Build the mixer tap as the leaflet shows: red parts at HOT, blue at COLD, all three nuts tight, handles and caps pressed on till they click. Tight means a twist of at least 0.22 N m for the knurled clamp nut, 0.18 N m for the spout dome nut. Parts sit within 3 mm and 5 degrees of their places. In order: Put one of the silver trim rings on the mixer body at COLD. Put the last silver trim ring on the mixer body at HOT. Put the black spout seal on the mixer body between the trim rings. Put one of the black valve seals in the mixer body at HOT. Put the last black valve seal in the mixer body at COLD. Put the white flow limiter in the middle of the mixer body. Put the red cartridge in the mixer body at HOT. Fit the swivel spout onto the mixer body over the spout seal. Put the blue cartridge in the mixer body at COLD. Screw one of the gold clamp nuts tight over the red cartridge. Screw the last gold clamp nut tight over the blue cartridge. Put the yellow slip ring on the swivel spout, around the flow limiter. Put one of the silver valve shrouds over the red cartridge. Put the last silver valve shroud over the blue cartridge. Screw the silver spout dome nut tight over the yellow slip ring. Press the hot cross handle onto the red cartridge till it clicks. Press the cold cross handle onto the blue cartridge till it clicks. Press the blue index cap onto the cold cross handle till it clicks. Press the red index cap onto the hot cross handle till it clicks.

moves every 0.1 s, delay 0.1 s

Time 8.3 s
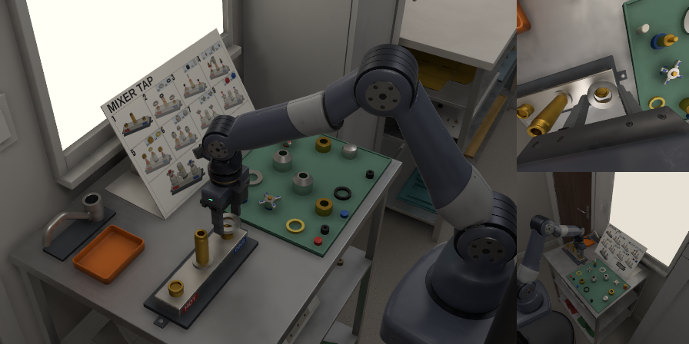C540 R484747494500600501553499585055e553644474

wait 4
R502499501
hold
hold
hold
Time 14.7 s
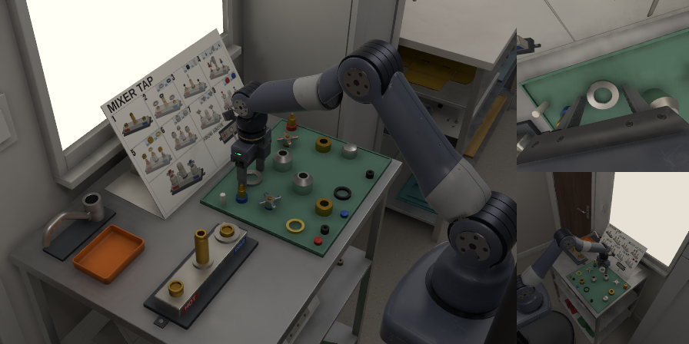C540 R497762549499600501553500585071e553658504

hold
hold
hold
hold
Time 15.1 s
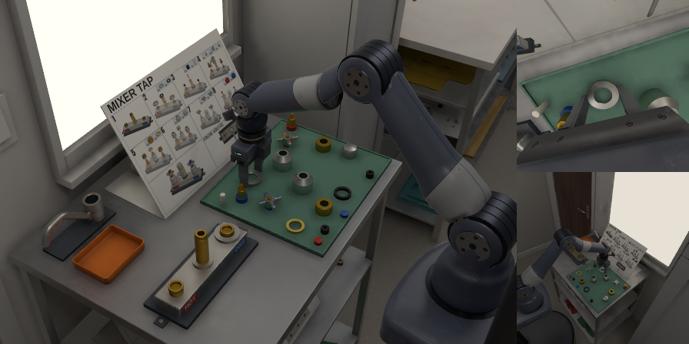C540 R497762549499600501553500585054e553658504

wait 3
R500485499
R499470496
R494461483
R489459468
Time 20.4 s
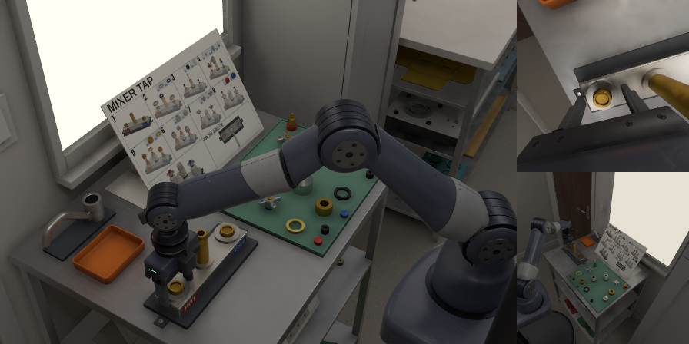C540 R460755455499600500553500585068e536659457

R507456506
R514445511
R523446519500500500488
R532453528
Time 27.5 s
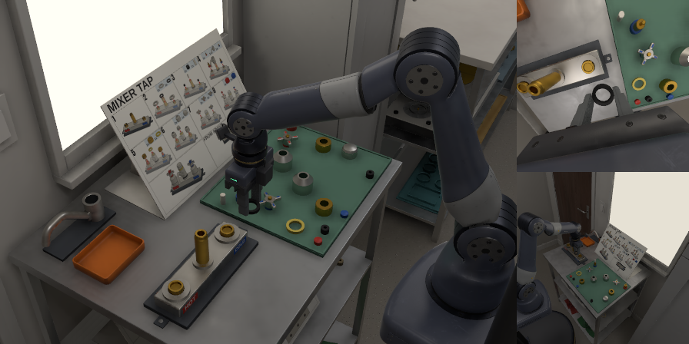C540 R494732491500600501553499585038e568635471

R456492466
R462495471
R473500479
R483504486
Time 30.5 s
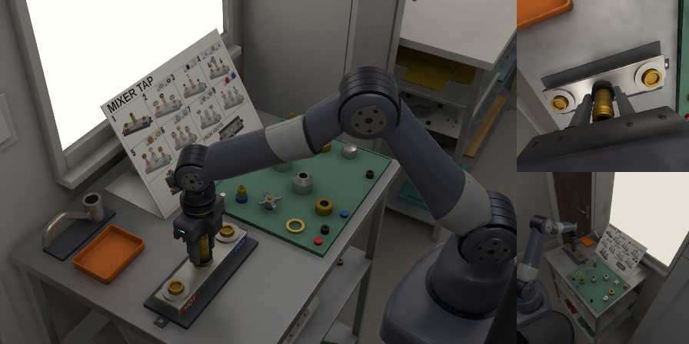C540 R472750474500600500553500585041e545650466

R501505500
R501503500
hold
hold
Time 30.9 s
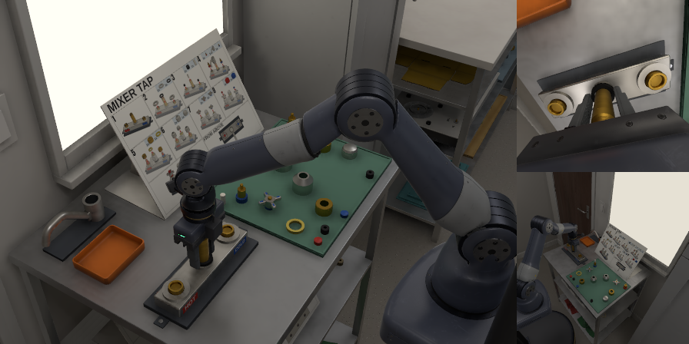C540 R472752474499600500553500585041e544651466

R502502500500500500513
hold
hold
hold
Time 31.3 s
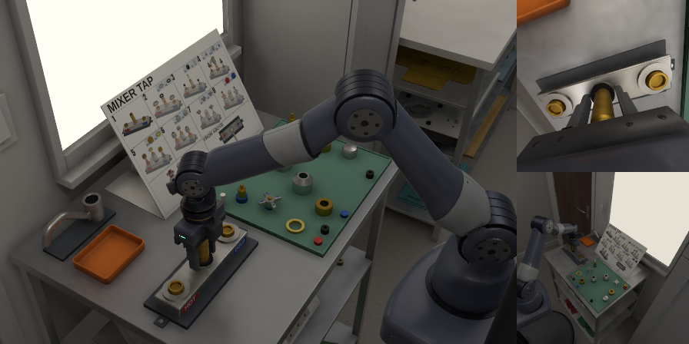C540 R472753474500600500553500585051e544651466

R501495501
R501482501
R501467501
R504454501500501500500
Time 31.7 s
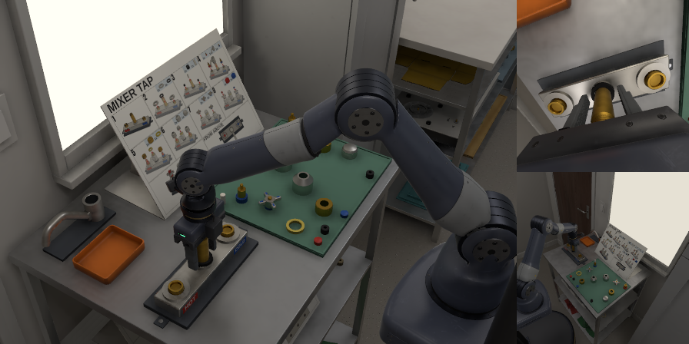C540 R472750474500600500553500585054e545650466

R509448504500502500479
R524456511500506500500
R540472518500510500500
R551490522500513500500
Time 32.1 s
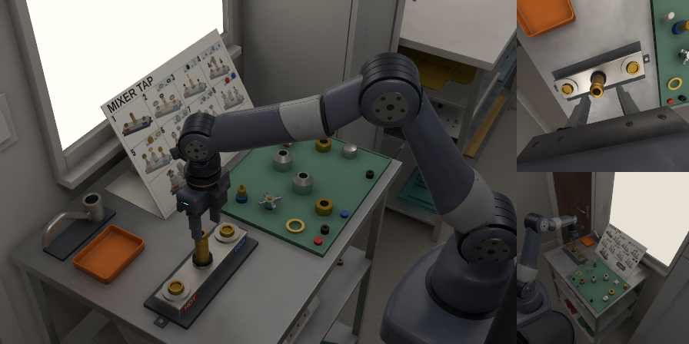C540 R477730477499600500557500582045e555641466

R556503524500514500500
R557514525500515499500
R555519525500514499500
R555523525500514500500
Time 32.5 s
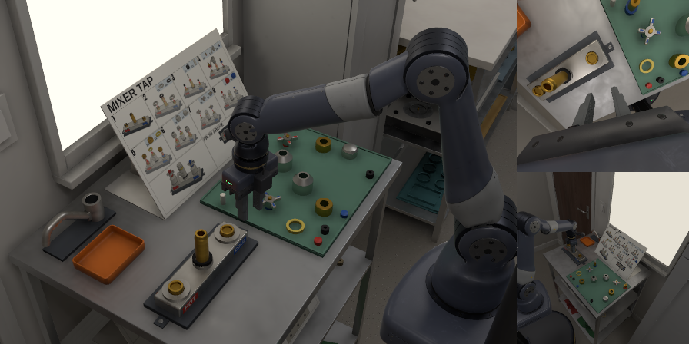C540 R500731486499600500573500569033e572632468

R554525524500514500500
R553528523500513500500
R548529521501512500500
R542529518501511500500
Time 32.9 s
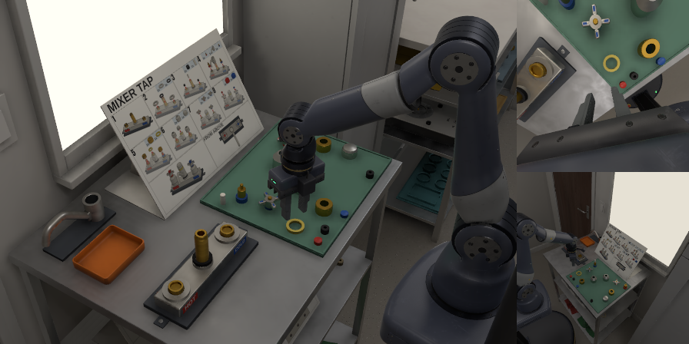C540 R526744498499600500586501550033e583629471

R533526514500509499500
R523521510500506499500
R513515507501503500500
R506508503
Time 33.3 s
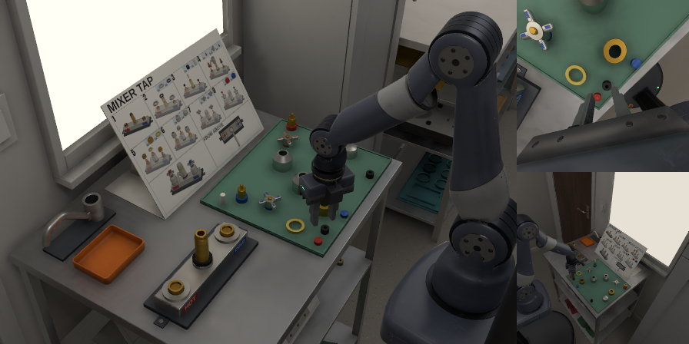C540 R538754503499600500592501540033e582630476

hold
hold
hold
R500507500
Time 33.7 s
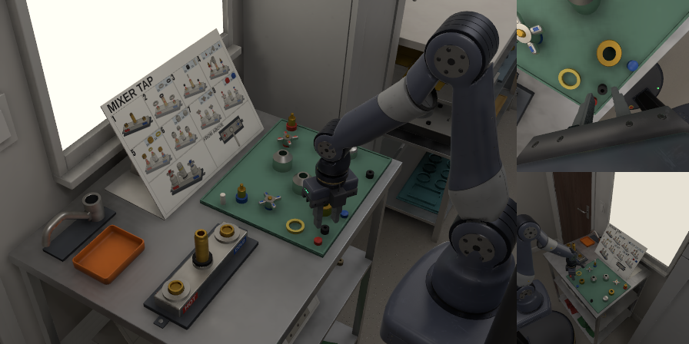C540 R539756504499600501592500539033e582630476

R500513500
R500512500
R501508500
R501504500
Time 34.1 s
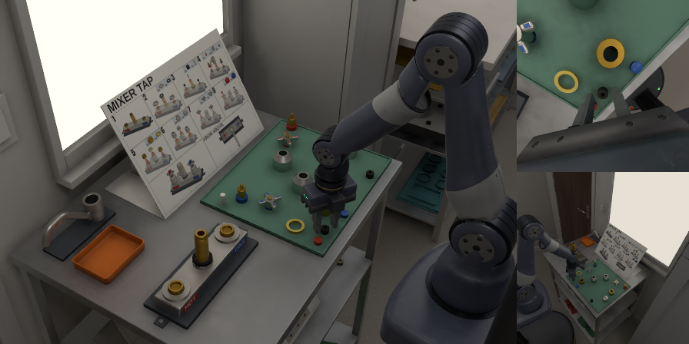C540 R539760504499600501592500539033e578631478

hold
hold
R500500500500500500481
hold
hold
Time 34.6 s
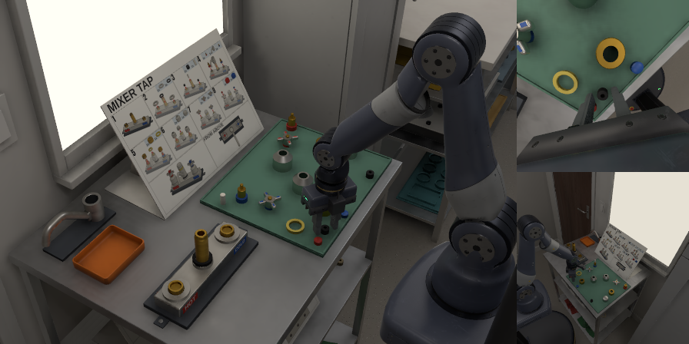C540 R539761504499600501592500539031e578632478

hold
hold
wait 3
R495488497
R487477492500499500500
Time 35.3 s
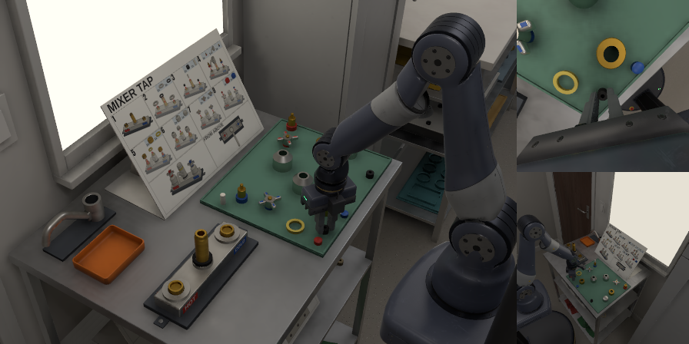C540 R539761504499600501592500539018e578631477

R472474482500497500500
R460478474500496500500
R453481470500495500500
R451485469499495500500
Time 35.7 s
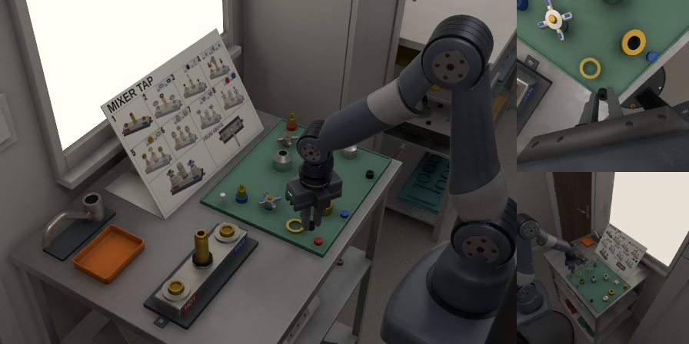C540 R527751497500600501591500543018e579630472

R451489469499495500500
R449491468499495501500
R449492468499495501500
R449493468500496501500
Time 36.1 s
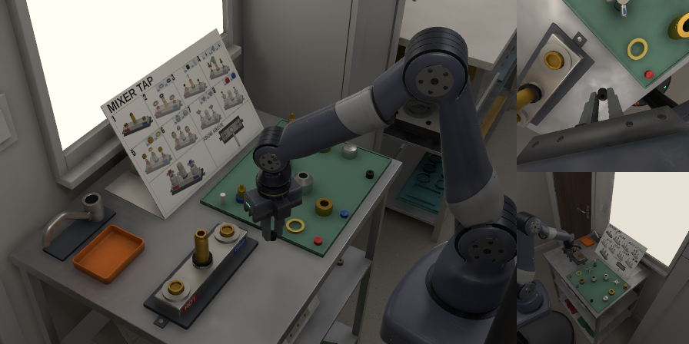C540 R505746483500600501587500549018e569634468

R449495468500496500500
R451497469499495500500
R451499469499495501500
R452500469500495501500
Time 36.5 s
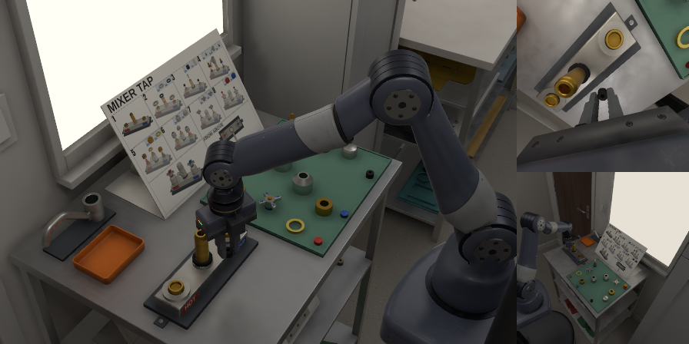C540 R483743469500600501583499555018e555642463

R458502473500496501500
R466504479500497501500
R476506485499498501500
R486507491499498501500
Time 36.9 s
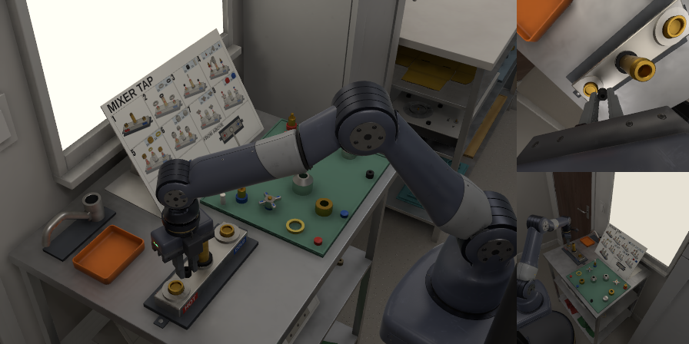C540 R462745456500600501580500561018e540655457

R494504496
hold
hold
hold
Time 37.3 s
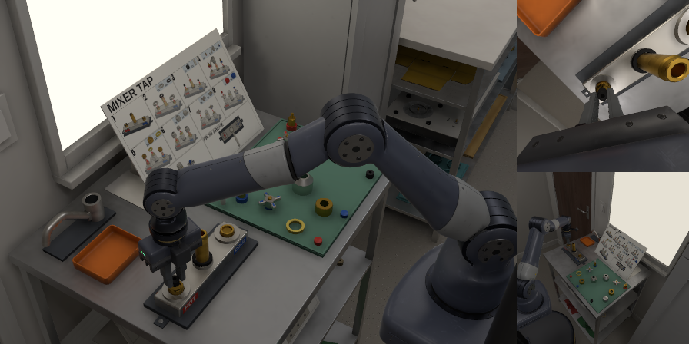C540 R460746455499600500579501562018e539656457

hold
hold
hold
R502498501
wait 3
R501501500
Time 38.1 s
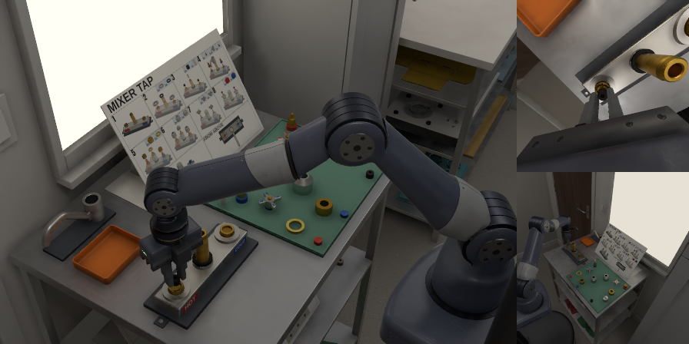C540 R460746455499600500579501562018e539656457

R501504500
R501506500
R501506500
R501506500
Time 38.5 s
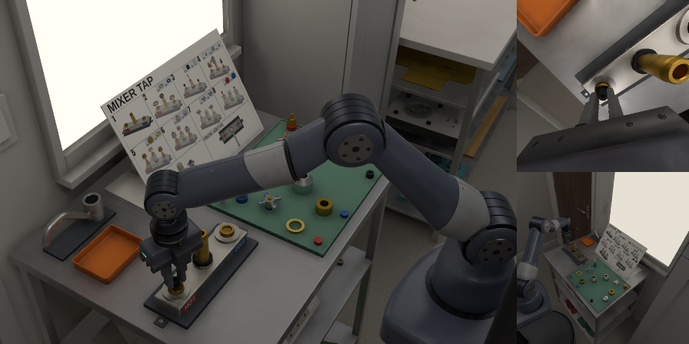C540 R460748455499600500579501562018e538657457

R501505500
hold
hold
R501501500500500500513
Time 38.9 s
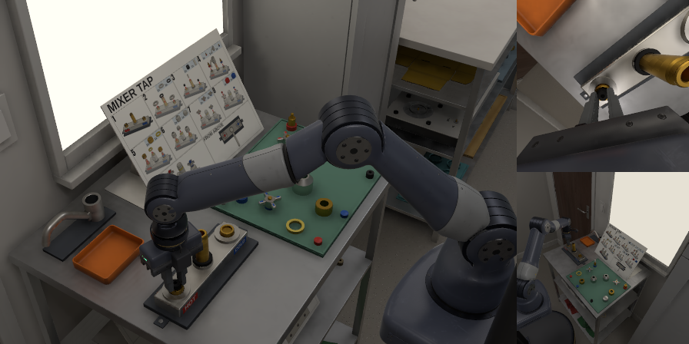C540 R460750455499600500579501562018e538657457

hold
hold
hold
R502490501
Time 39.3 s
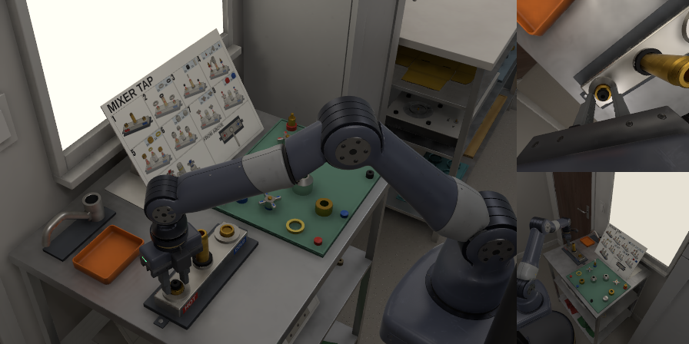C540 R460750455499600500579501562031e537658457

R502476501
R505464504
R512459510500499500500
R523463520500498500503
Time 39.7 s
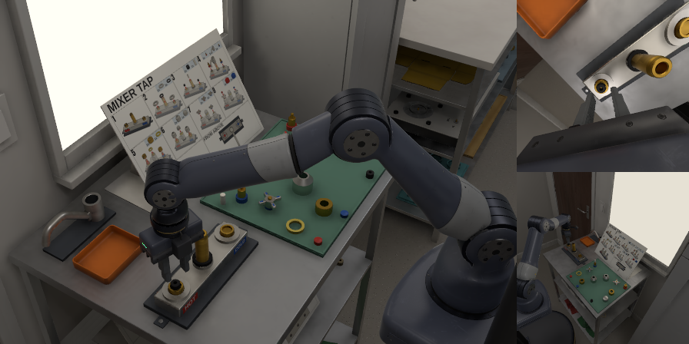C540 R461739456499600500579501562031e540654457

R536474530500497500500
R543484537500496500500
R546491539500496499500
R548497541500496499500
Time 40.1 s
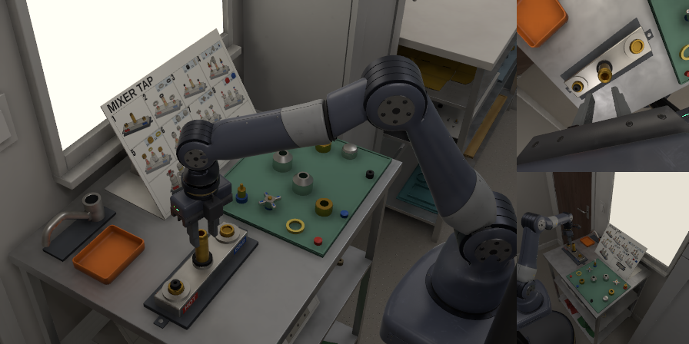C540 R477729469498600500575501566034e554642462

R548501541500496500500
R548503541500496500500
R547504540501496499500
R547506541501495499500
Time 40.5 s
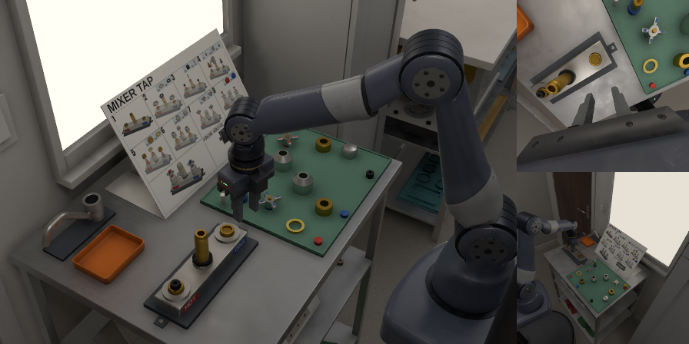C540 R497730487499600500571501570034e569634468

R546508541500495500500
R546509540500496500500
R547510540501496499500
R546511541501496499500
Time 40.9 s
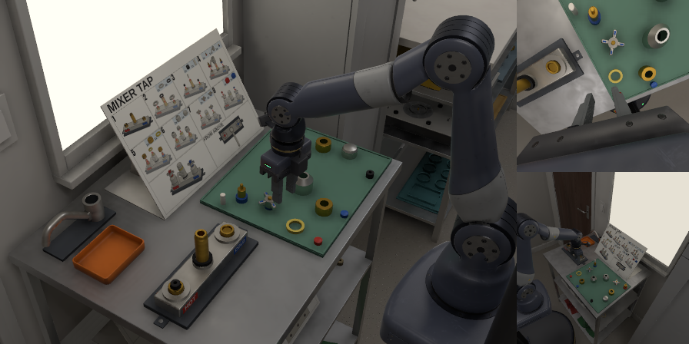C540 R520735506499600500566501575034e582629473

R545512541500496500500
R546513541500496500500
R545514539501496499500
R545515539501496499500
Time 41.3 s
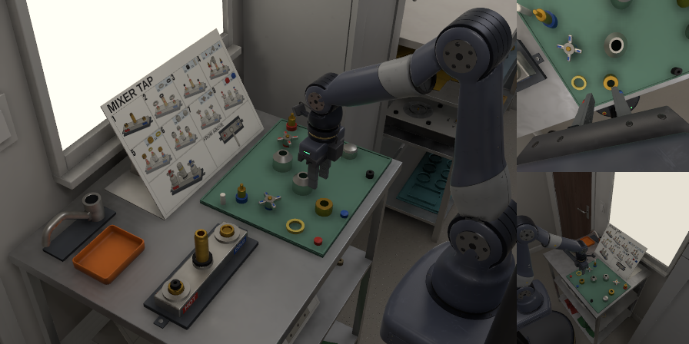C540 R537740522499600500562501579034e586629477

R545516540501496500500
R544517540501496500500
R544518539501496499500
R540518536501497499500
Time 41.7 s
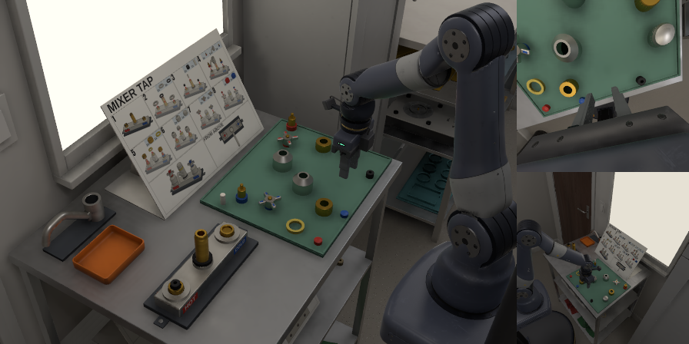C540 R557747538499600500557501582034e590630485

R533517531501497500500
R525515523
R516512516500499499500
R509509509500499499500
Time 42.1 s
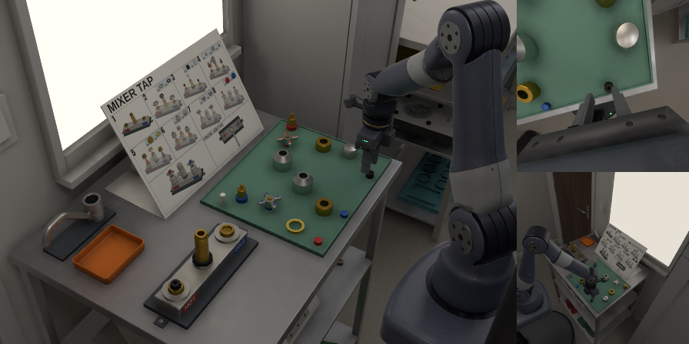C540 R570754550499600500554500584034e592634496

hold
hold
R500499500
hold
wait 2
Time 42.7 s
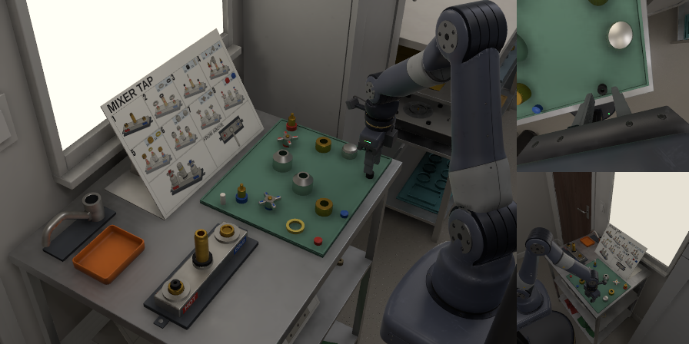C540 R572756552500600500553500585034e592635499

R500500499
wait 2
R500500500
hold
R500501500
R500506499
R500512499
R501512500
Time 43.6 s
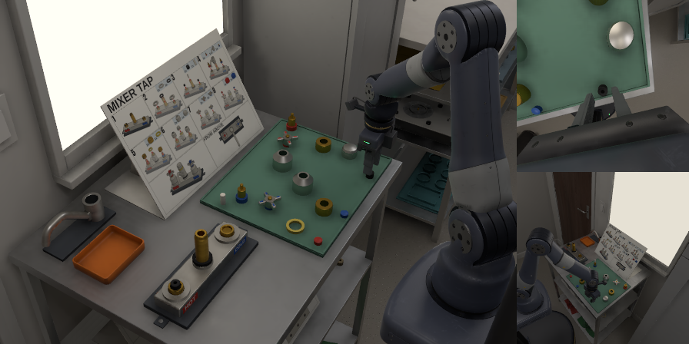C540 R571757552499600501553500585034e592635499

R501509500
hold
hold
R500500500
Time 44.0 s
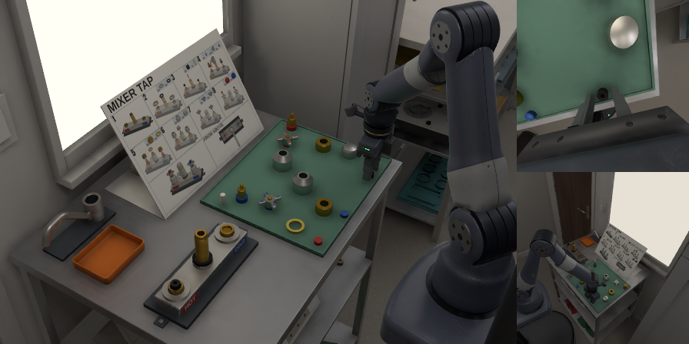C540 R572761552500600500553500585034e591637502

R500500500501500500480
hold
R500499499500500500500
hold
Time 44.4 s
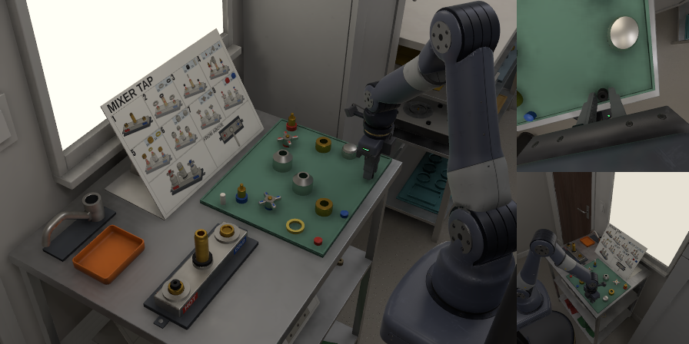C540 R571761552500600501553499585019e591637502

hold
R501500500
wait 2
R492492494
R481484487
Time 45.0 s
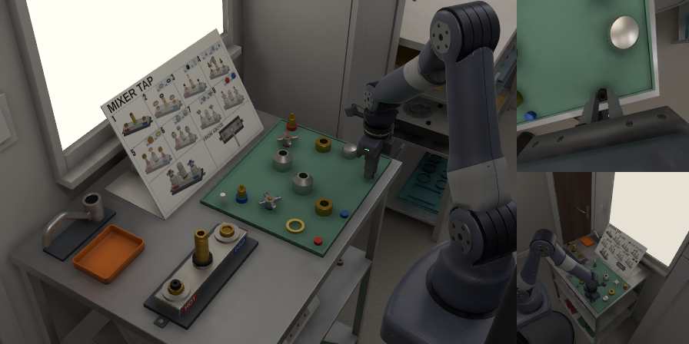C540 R571761552500600501553499585018e591637502

R467481477
R455482468
R448484464
R447487464
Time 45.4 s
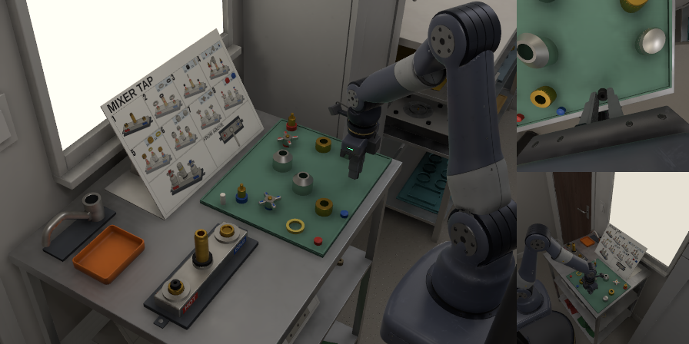C540 R558754542500600501553499585018e587633493

R446489463
R447490464
R447491464
R446491464
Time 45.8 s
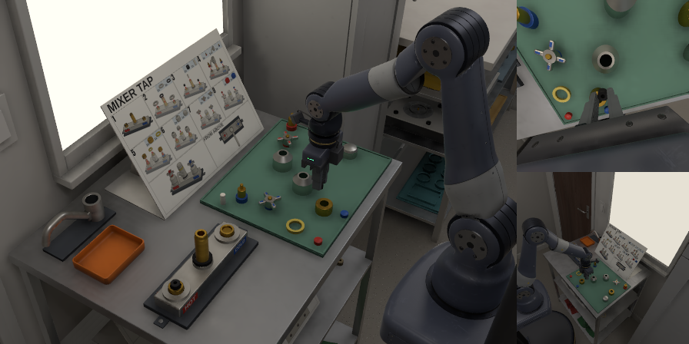C540 R531748525500600501553499585018e577633483

R445492463
R446494463
R446495463
R448496465
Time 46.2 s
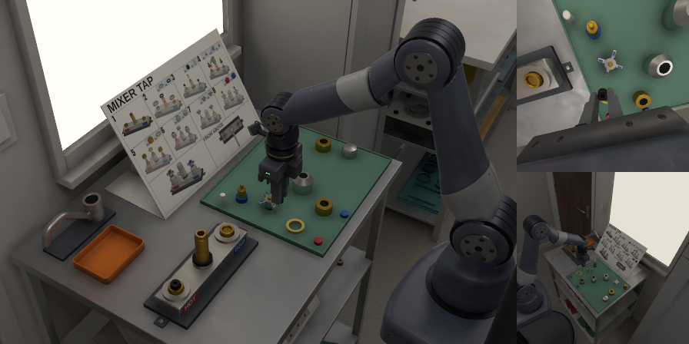C540 R510745511500600501553499585018e569635479

R453499469
R459501473
R472504481
R483506488
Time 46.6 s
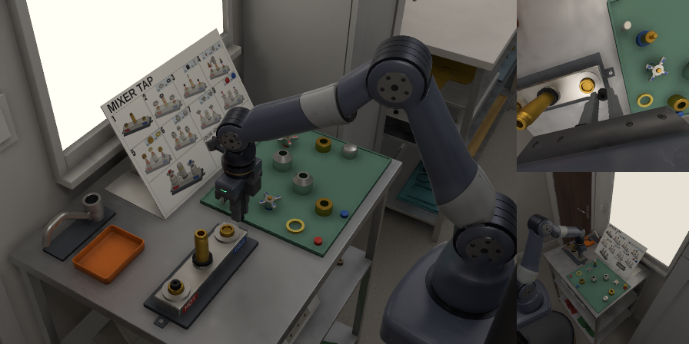C540 R489745497500600501553500585018e557641475

R492504495
R498501499
hold
hold
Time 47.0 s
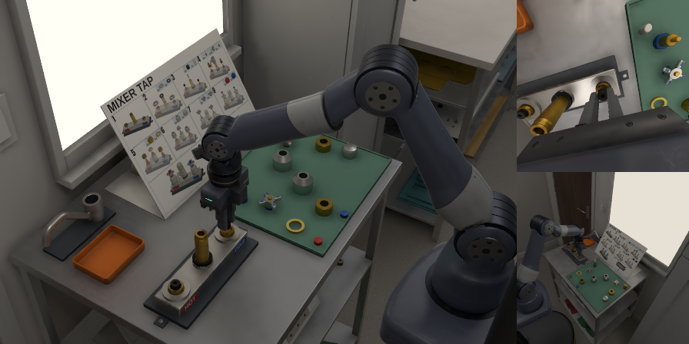C540 R484747494499600500553500585018e553644474

hold
hold
hold
R502499501
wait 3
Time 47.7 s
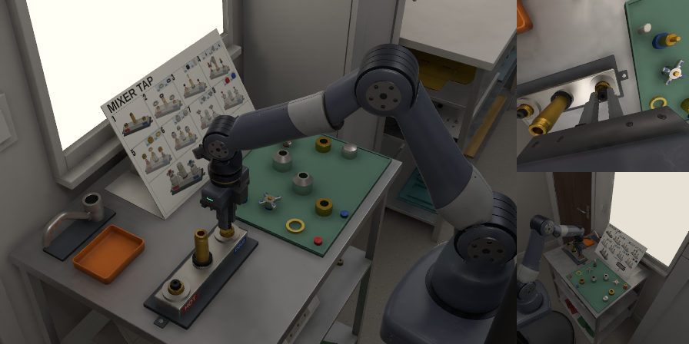C540 R484747494499600500553500585018e554644474

R502501500
R502503500
R501505500
R501506500
R501506500
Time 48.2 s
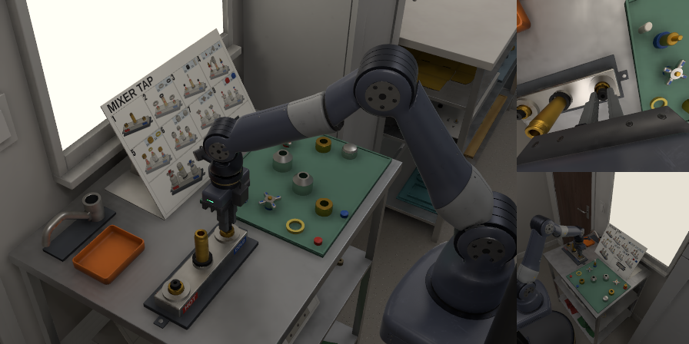C540 R484748494499600500553500585018e553644474

R501505500
hold
hold
R501501500500500500513
